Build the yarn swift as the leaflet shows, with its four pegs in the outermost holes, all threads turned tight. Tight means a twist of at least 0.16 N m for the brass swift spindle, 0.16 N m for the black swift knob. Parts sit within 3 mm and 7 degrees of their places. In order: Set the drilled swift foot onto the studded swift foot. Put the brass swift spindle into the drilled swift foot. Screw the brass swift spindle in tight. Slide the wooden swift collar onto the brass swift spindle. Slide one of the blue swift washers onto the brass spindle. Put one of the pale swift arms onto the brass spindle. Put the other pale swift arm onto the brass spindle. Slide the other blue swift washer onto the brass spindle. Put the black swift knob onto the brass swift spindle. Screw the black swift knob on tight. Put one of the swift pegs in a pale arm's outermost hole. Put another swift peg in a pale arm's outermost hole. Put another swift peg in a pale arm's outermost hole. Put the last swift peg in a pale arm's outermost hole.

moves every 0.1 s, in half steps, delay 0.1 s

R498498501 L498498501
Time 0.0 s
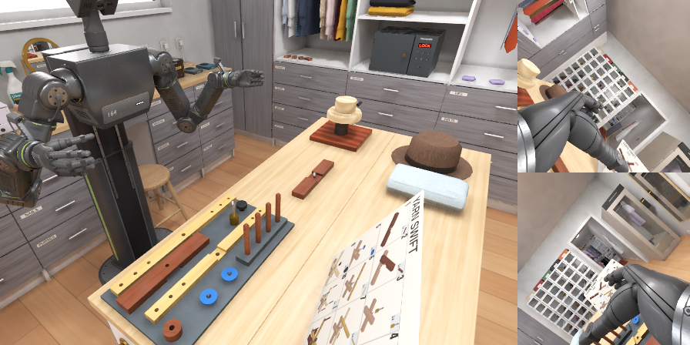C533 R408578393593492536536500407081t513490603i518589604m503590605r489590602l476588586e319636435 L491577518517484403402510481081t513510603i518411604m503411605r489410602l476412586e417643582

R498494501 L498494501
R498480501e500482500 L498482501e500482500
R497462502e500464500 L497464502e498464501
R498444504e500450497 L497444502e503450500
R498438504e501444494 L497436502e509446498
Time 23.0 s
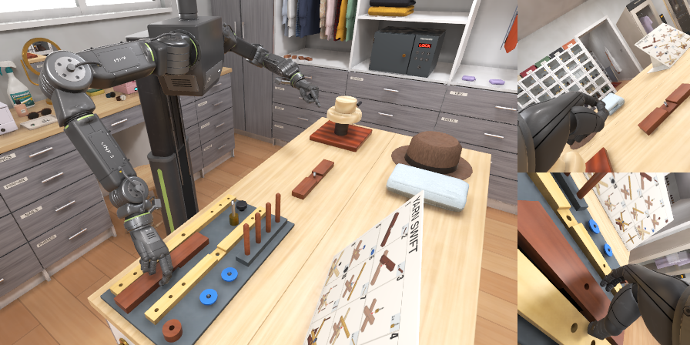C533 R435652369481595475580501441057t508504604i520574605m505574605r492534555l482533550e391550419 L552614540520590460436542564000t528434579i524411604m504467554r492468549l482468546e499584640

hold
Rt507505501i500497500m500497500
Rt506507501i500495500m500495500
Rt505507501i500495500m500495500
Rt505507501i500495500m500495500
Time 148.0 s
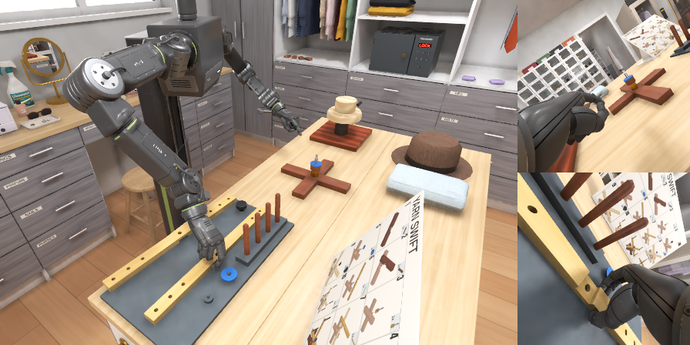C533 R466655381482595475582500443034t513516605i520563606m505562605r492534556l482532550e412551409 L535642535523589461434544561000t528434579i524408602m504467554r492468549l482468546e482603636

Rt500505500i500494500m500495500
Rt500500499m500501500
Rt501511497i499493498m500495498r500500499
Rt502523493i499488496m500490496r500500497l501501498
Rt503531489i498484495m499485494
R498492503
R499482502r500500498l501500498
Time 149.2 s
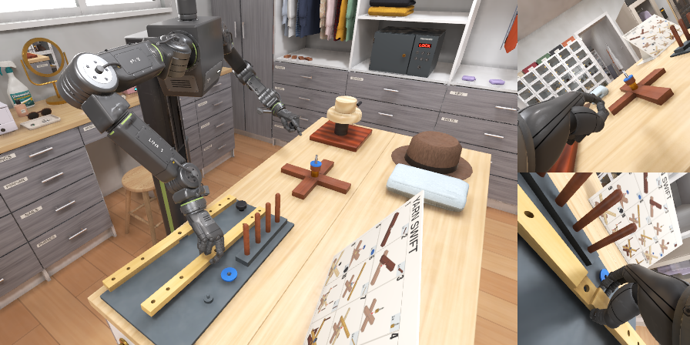C533 R466650381482595475582500443027t513520604i520559605m505559605r492534551l482533546e408549410 L535642535523589461434544561000t528434579i524408602m504467554r492468549l482468546e482603636

R499462502t502529489i499484495m500486495r500500498
R503452507r500501498
R509438515l500501499e470480516
R524424533e473476516
R543418555501500498500
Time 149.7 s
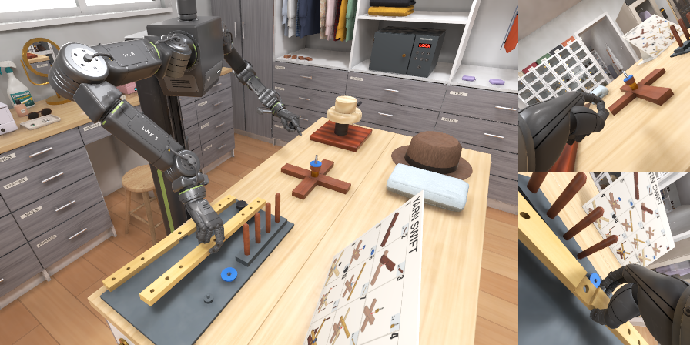C533 R467641381482595475582500443026t512520604i521559605m506559605r492534548l482533544e404544412 L535642535523589461434544561000t528434579i524408602m504467554r492468549l482468546e482603636

R562422577t503529489r499501499l500501499
R574434592504500498500
R583450600
R585462604504498498500
R587470605504498498500
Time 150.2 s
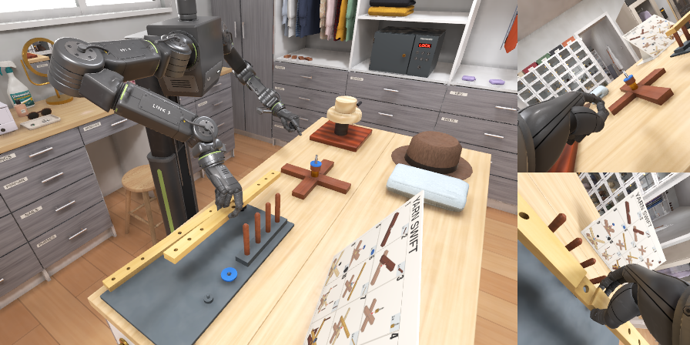C533 R478626395483595476582500442026t512520604i521559605m506559605r491535547l482535543e405543412 L534642535523589461434544561000t528434579i524408602m504467554r492468549l482468546e482603636

R588476606
R574482592504500498500
R551490565
R529494540
R518496526
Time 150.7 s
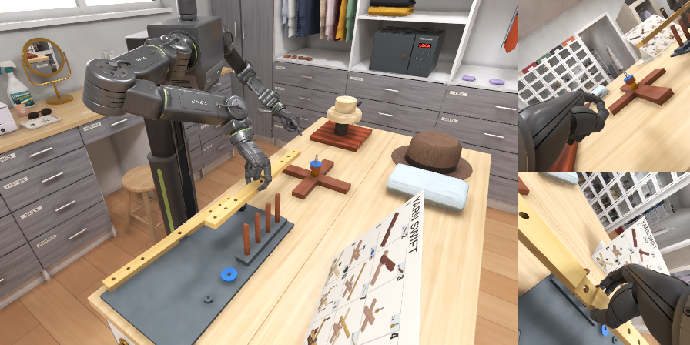C533 R497621417484596478582501443026t512520604i521559605m506559605r491535547l482535543e422552406 L535642535523589461434544561000t528434579i524408602m504467554r492468549l482468546e482603636

R515496522
R515496522501500498500t504529489r500501500
R515496522
R516496523
R517498525501500498500
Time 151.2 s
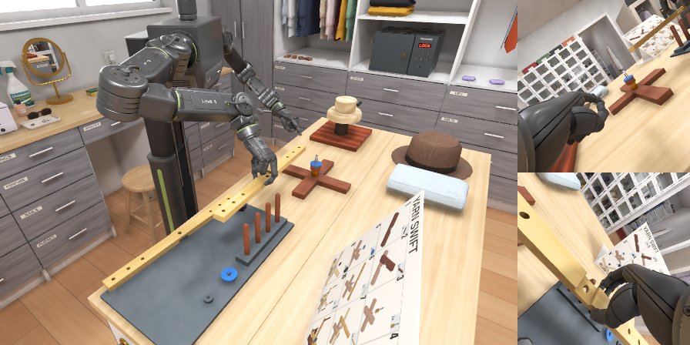C533 R501621422485596479582500443026t513520604i521559605m506559605r491536547l482535543e428554405 L535642535523589461434544561000t528434579i524408602m504467554r492468549l482468546e482603636

R517498525503498499500e531506496
R518496524501498498500e540484498 Le498500499
R525496531e566456498 Le500500500
R534494539e590444504
R541490546498502499500e610434510
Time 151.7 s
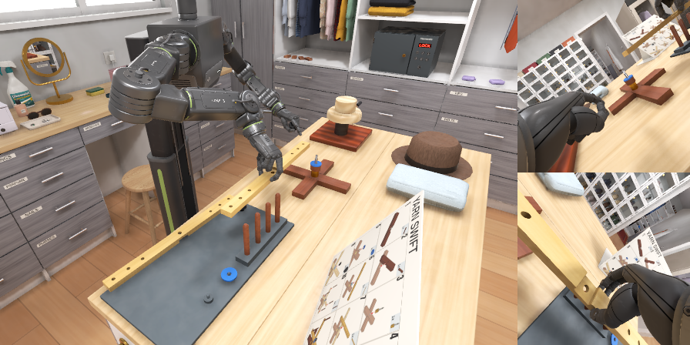C533 R505621427486597480583501444026t513520604i521559605m506559605r491536547l482535543e435555405 L534642535523589461434544561000t528434579i524408602m504467554r492468549l482468546e482603636

R548488551e620436521
R561494571501502498500e636446537
R574498592504500498500e651454554
R585502604e660458574
R589504609504498498500e645472581
